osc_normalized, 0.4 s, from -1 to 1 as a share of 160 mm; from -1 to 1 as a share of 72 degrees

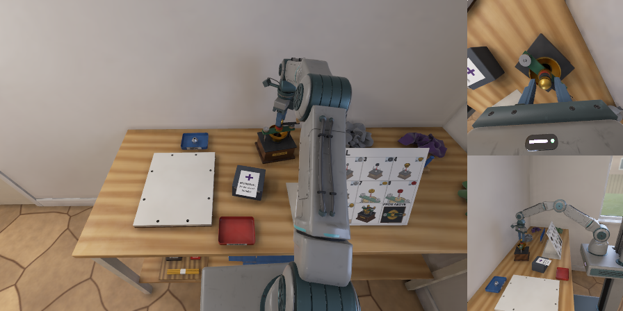R 724 -89 194, 0 0 -100, 83 -56 0, 37. Base. Head -3 49. Camera 2 146 800, 66 -3 -75, -5 -100 0

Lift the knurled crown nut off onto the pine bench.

[0.000, 0.000, 0.000, 0.000, 0.000, -0.003, 0.89, 0.000, 0.000, 0.000, 0.000, 0.000]
